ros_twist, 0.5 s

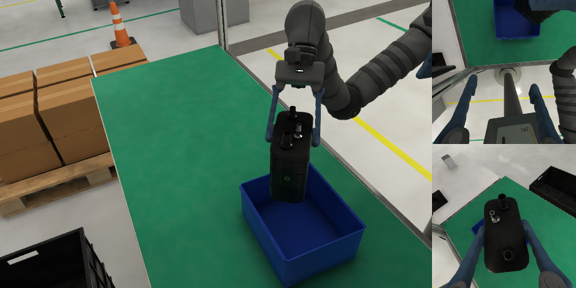R 635 -168 1115, 47 48 -74, 72 -69 1, 81. L 416 -7 1232, 0 0 -100, -35 -94 0, 124. Camera 1021 268 1612, -32 -68 -66, -87 49 -9

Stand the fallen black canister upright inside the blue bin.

right_twist: {linear: {x: 0.006, y: 0.061, z: -0.034}, angular: {x: 0.00, y: 0.00, z: 0.18}}
right_gripper: {position: 0.071}
left_twist: {linear: {x: 0.000, y: 0.000, z: 0.000}, angular: {x: 0.00, y: 0.00, z: 0.00}}
left_gripper: {position: 0.124}
